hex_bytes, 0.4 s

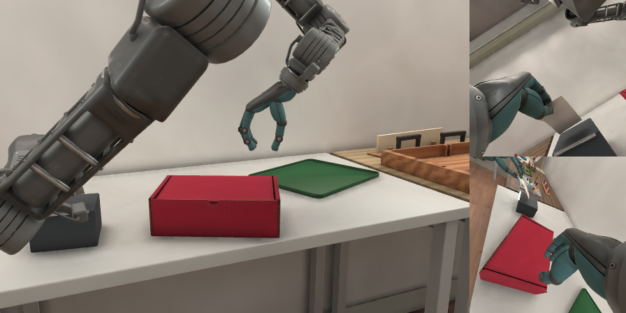R 61 178 896, 0 100 0, -97 0 23, 34, tips 15 22 124, 21 72 125, 4 71 125, -13 72 121. L -317 182 700, -21 47 86, 10 88 -46, 0, tips 15 -42 124, 21 -53 125, 5 -53 125, -12 -50 121. Base. Camera 1145, 0 22 97, 100 1 0

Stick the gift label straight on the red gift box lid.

800800800800800800A4B8008008008008008008008008008008008008007977C1800800800FFA800800800800800800800800800800800800800800800
